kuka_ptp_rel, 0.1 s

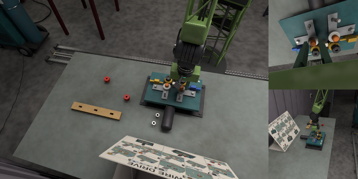R joints -18 50 112 0 19 -10, 772 227 942, 0 0 -100, 47 -88 0, 30. Torso joints 816. Base. Camera 1200 421 1648, -34 -42 -84, -67 73 -10

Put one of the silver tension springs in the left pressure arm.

PTP_REL {A1 0.50, A2 -0.27, A3 -1.77, A4 -0.05, A5 1.99, A6 -6.16}
GRIP(30.3)
